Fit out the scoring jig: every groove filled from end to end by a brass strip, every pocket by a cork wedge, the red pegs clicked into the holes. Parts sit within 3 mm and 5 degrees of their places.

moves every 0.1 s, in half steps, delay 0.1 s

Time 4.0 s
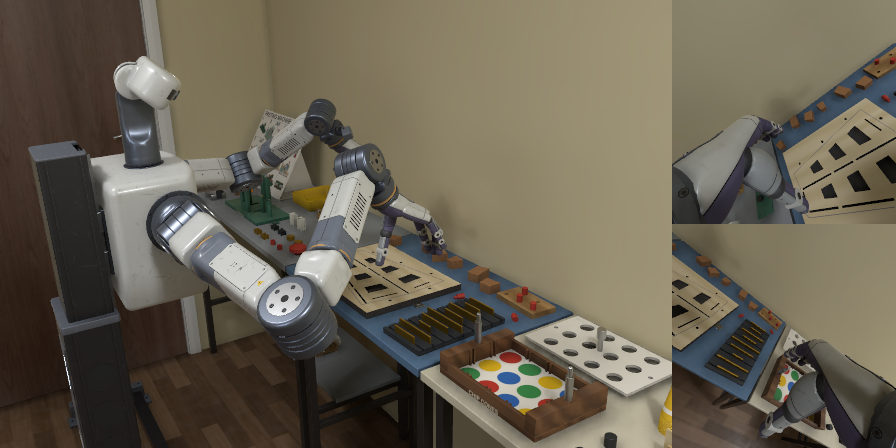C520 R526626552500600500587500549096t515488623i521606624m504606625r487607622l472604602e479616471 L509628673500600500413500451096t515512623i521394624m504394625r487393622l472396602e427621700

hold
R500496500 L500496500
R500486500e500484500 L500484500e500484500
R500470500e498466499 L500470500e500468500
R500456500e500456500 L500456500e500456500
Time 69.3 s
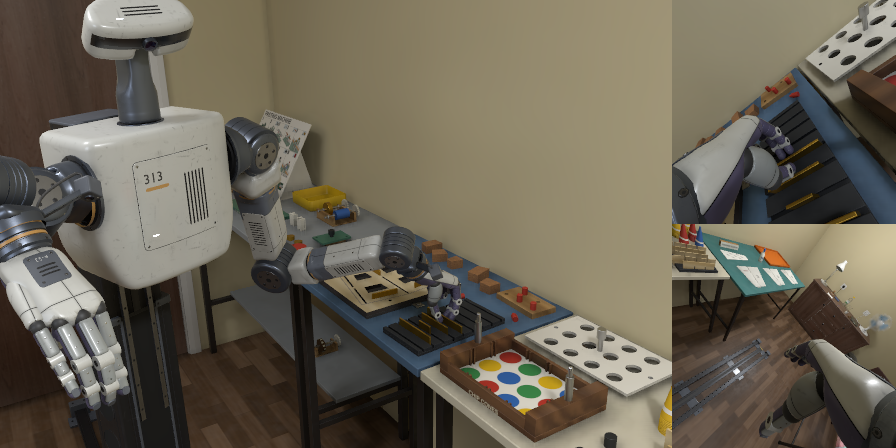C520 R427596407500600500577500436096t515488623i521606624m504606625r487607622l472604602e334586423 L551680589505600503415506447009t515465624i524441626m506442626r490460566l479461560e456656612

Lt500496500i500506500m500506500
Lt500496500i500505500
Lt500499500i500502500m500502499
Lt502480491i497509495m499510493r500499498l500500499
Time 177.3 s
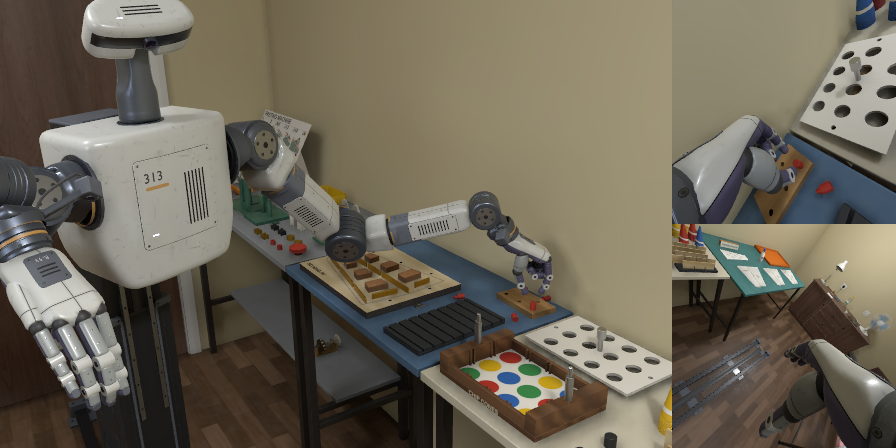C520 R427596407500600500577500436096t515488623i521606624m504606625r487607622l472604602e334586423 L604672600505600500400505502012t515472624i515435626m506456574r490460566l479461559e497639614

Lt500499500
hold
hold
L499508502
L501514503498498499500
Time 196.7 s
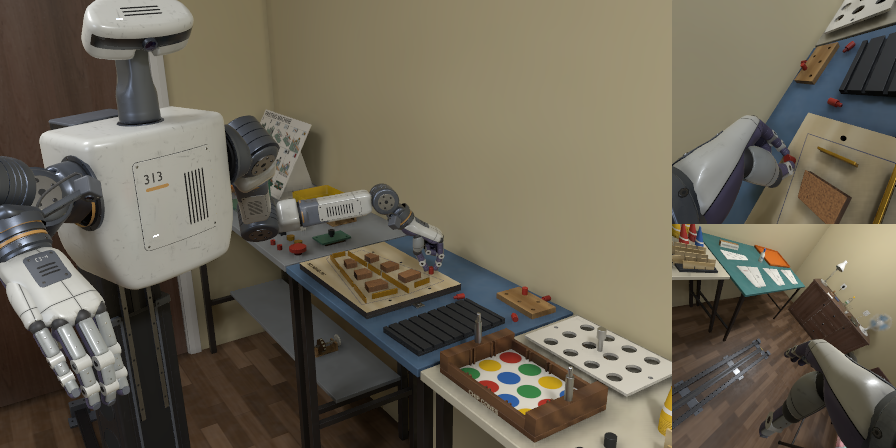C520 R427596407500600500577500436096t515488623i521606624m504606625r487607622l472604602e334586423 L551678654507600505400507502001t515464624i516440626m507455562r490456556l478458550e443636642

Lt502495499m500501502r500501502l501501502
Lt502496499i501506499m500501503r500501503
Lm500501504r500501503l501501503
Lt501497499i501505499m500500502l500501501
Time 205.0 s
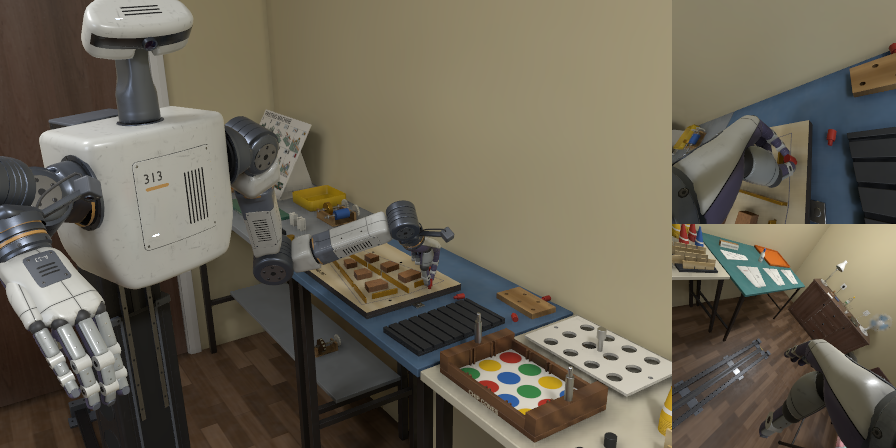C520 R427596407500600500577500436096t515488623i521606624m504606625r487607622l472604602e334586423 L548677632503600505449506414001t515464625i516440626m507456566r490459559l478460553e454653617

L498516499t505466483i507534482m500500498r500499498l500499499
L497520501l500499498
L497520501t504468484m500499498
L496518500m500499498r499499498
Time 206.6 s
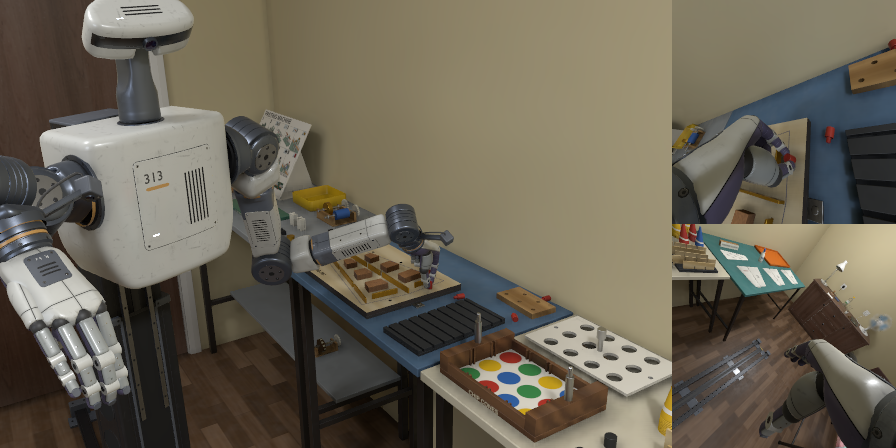C520 R427596408500600500577500436096t515488623i521606624m504606625r487607622l472604602e334586423 L547679632502600505449506414001t516463624i516439626m507455563r490457556l478458551e453653618

Lt500496499i501506499m500501503
Lm500501504r500501502l501501502
Lt500497499i500504499m500500502
Lt500499499i500501499m500500499r500499500l500500499
Lt500501500i500499500r500499499
Lt500503500i500497500m500500498
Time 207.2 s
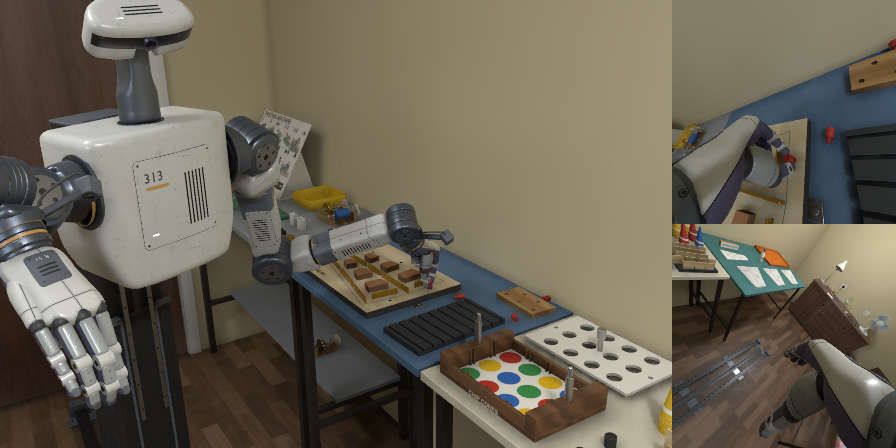C520 R427596407500600500577500436096t515488623i521606624m504606625r487607622l472604602e334586423 L547678632502600505449506414002t516465624i515439626m507456566r490458559l478459553e453653618

Lt500505500i499495500r500500499
Lt500512500i500489499m500501503r500502503l501502502
L500500500i500492499m500502504r500502504l501502506
Li500496499m499500507r500500504
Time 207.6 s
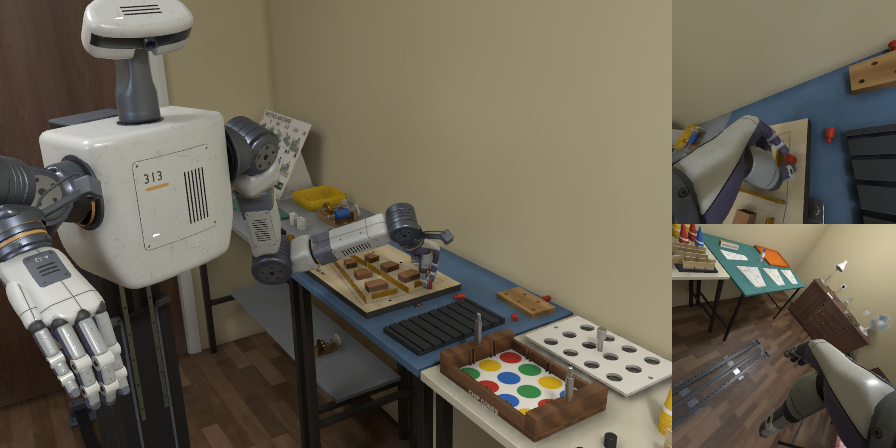C520 R427596407500600500577500436096t515488623i521606624m504606625r487607622l472604602e334586423 L547678632502600505449506414010t515470624i515433626m507456565r490458558l478459552e453653618

Lm499500506r500500504
Lm499499505l500500502
L501498498m500500502r500500502l500500502
L506484497500508500500m500499502r500500502
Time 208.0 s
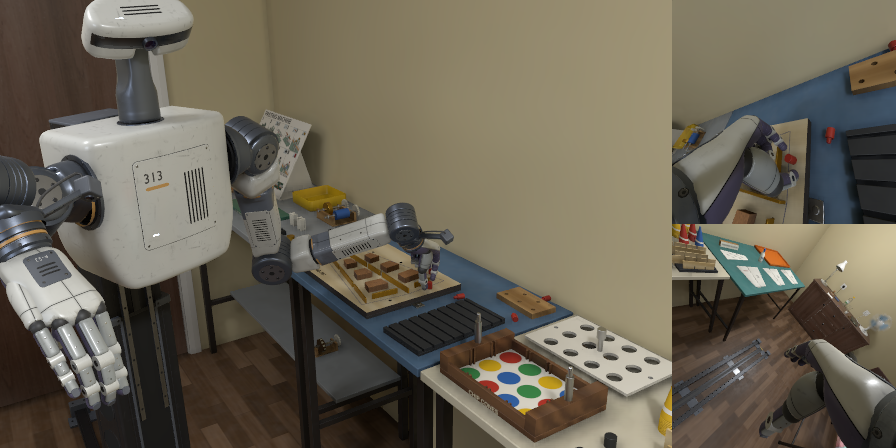C520 R427596407500600500577500436096t515488623i521606624m504606625r487607622l472604602e334586423 L547678632502600505449506414019t515477624i515429625m506457572r490459563l479461558e453653618

L515470494498518499500
L531474490497536501500
L544490483496552503500m500500501r500501501
L549502481495558504500
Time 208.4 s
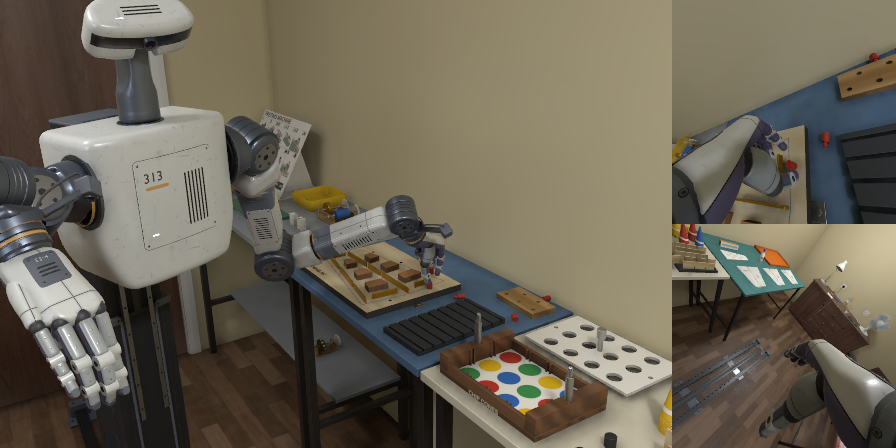C520 R427596407500600500577500436096t515488623i521606624m504606625r487607622l472604602e334586423 L551674630503600504437505422020t515477624i515429625m506456574r490459565l478461559e455652621

L551508482496560503500
L549510481496556503500
L541516484496550503500e522472539
L529522489497534501500e513480526
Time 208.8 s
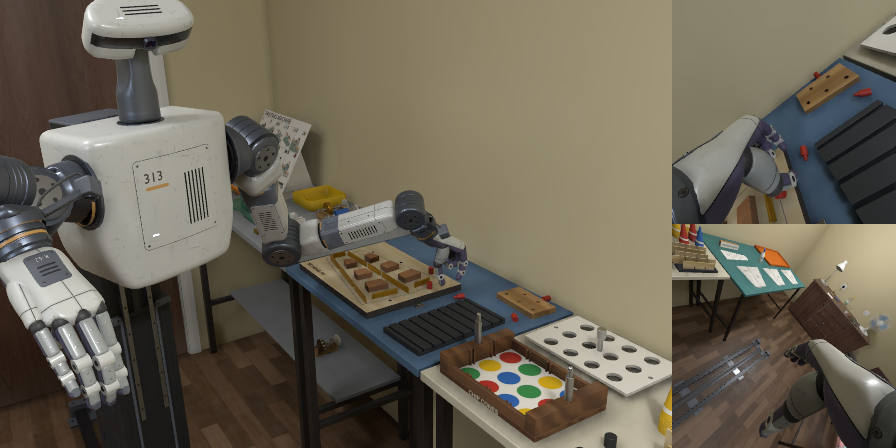C520 R427596407500600500577500436096t515488623i521606624m504606625r487607622l472604602e334586423 L561675626501600501411501455020t515477624i515429625m506457574r490460566l478461559e459646629

L515526494500518500500
L504518497
L500508500
hold
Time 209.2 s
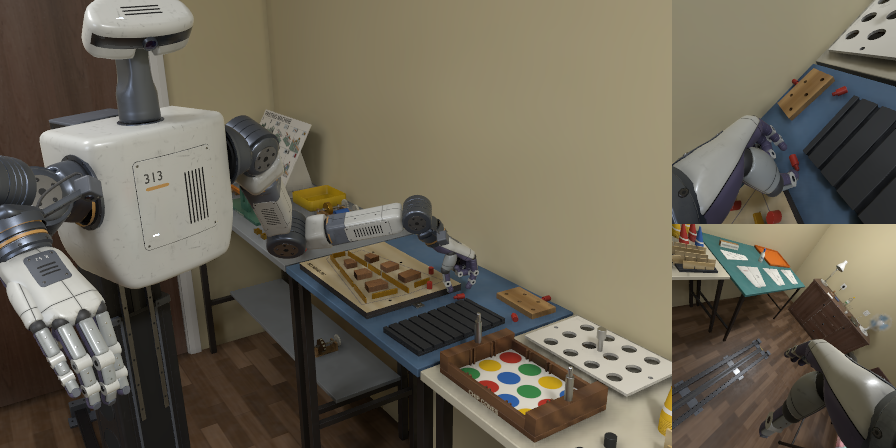C520 R427596407500600500577500436096t515488623i521606624m504606625r487607622l472604602e334586423 L565679624500600500404500471020t515477624i515429625m506457574r490460566l478461559e461644632

hold
L499508502
L501514503500502500500
L501520503
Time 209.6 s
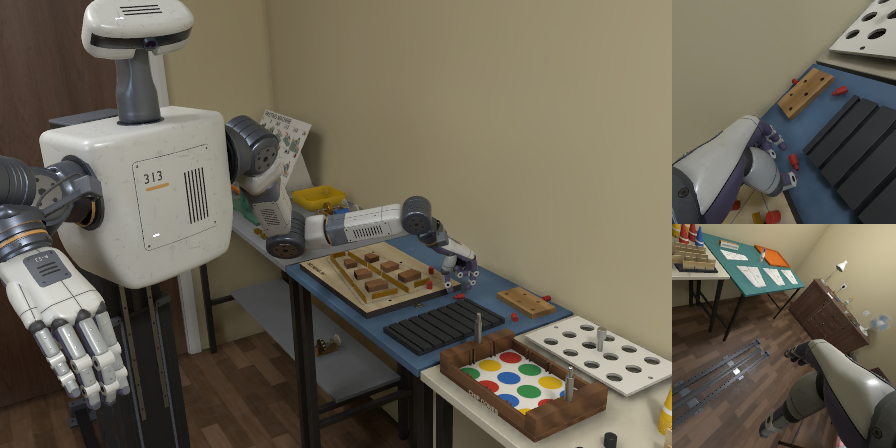C520 R427596407500600500577500436096t515488623i521606624m504606625r487607622l472604602e334586423 L565680625500600500404500471020t515477624i515429625m506457574r490460566l478461559e461644632

L500520500
L500518500
L500514500
hold
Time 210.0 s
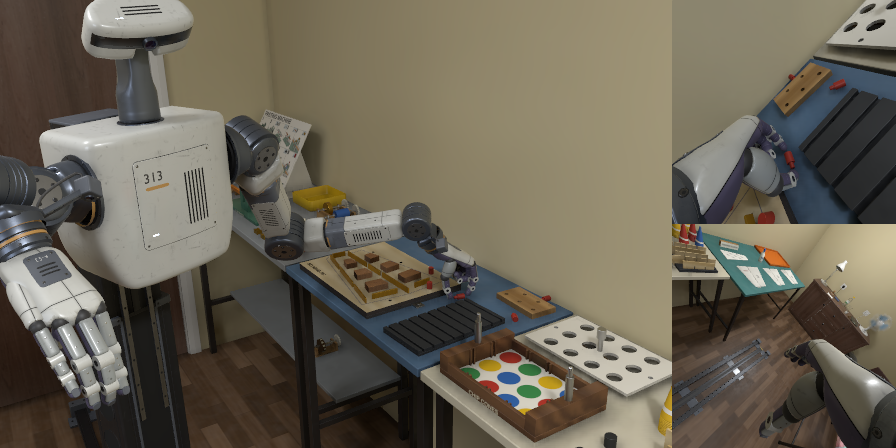C520 R427596407500600500577500436096t515488623i521606624m504606625r487607622l472604602e334586423 L565684625500600500404500472020t515477624i515429625m506457574r490460566l478461559e460644632

hold
Lt500497500i500502500m500500499
Lm500500498r500500498l501500499
Lt500494499i500505499m500500497r500500497l501499498
Lt500494499m500500497r500500497l501500497
Li500504499m500500497r500500497
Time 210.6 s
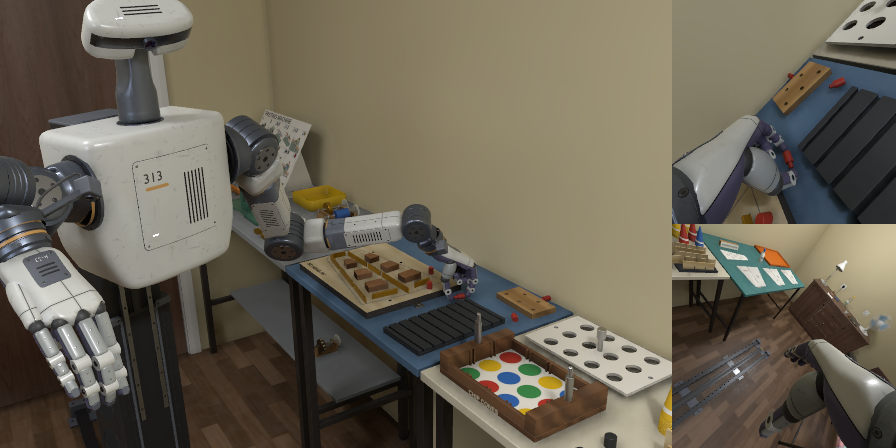C520 R427596407500600500577500436096t515488623i521606624m504606625r487607622l472604602e334586423 L565685625500600500404500472016t515475624i515431625m506457572r490460564l479461558e460645631

Lm500500497r500500497l500500498
Lm500500497l500499498
Lt500497499i500503500m500500497r500499498
L500488500m500499498l500499498
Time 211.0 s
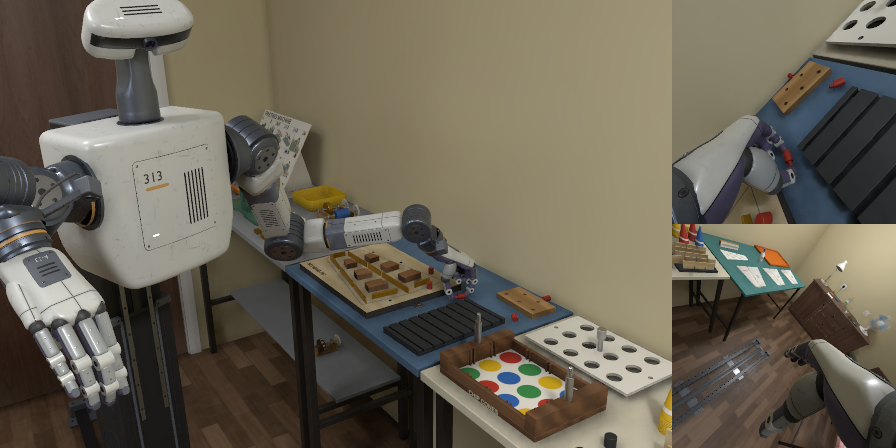C520 R427596407500600500577500436096t515488623i521606624m504606625r487607622l472604602e334586423 L565685625500600500404500472013t515472624i515433624m506457569r490460561l479461556e460645631

L500462500r500499499
L489444519500510500500t500497500i501504500r500499499
L468444553500530500500
L450458582499546502500
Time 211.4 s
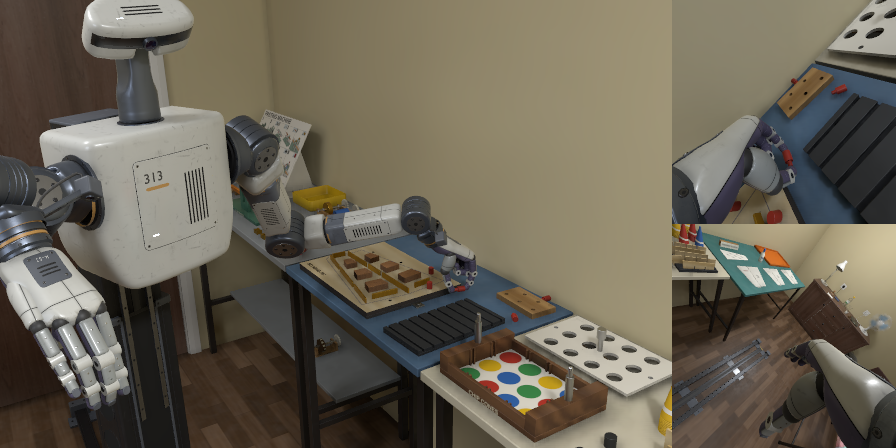C520 R427596407500600500577500436096t515488623i521606624m504606625r487607622l472604602e334586423 L564678626500600500403500474012t515472623i515433625m506456566r490459560l479459553e460643634

L441470598499554502500t500495499i500505499
L438482603498556499500
L437490605498556499500e454446541
L438494603500556500500e474460527
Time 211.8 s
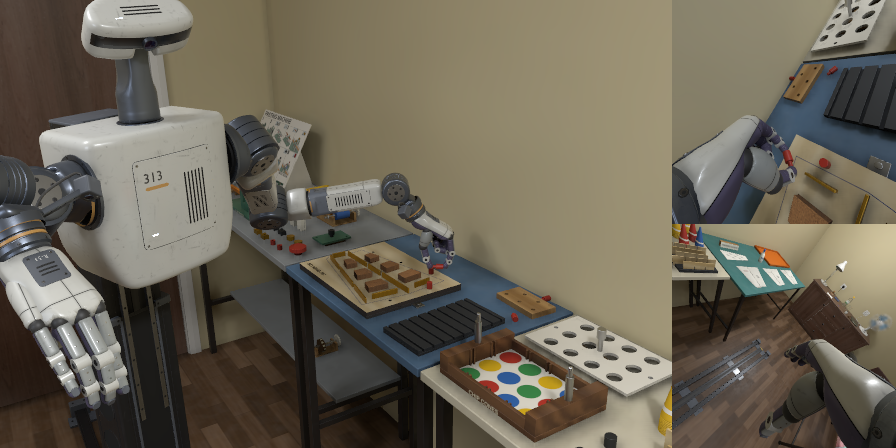C520 R427596408500600500577500436096t515488623i521606624m504606625r487607622l472604602e334586423 L554672643499600500400499506012t515472624i515433625m506456566r490458559l479459553e448629648

L438498603500558500500
L439504601500558500500
L442510596500556500500
L450518582500548500500
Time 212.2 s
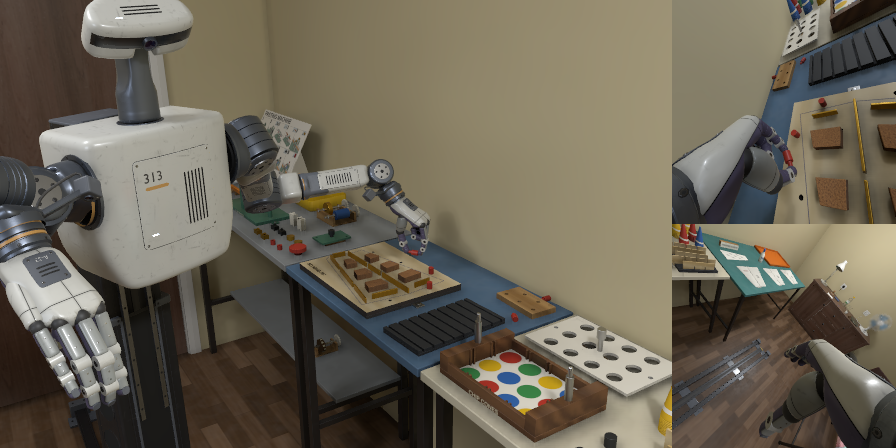C520 R427596407500600500577500436096t515488623i521606624m504606625r487607622l472604602e334586423 L540671668499600500413499550012t515472624i515433625m506456566r490458559l479459553e445621654

L465530559500536500500
L479540534500520500500
L491540513
L498530504502502501500
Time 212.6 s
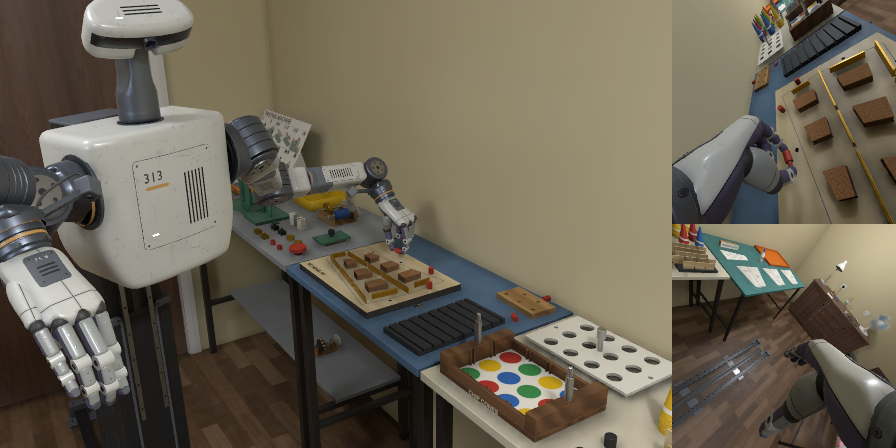C520 R427596407500600500577500436096t515488623i521606624m504606625r487607622l472604602e334586423 L532677681500600499430501571012t515472624i515433625m506456566r490458559l479459553e452618655

hold
hold
hold
hold
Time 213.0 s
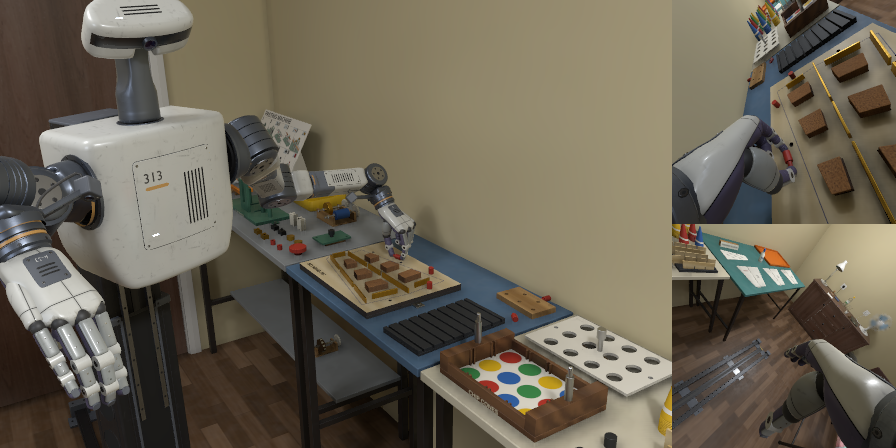C520 R427596407500600500577500436096t515488623i521606624m504606625r487607622l472604602e334586423 L532680682500600500430500572012t515472624i515434625m506456566r490458559l479459553e454619655

hold
Lt500498500i500502500
Lt500501500i500501500
Lt500502500i500498500
Lt500503500i500496500
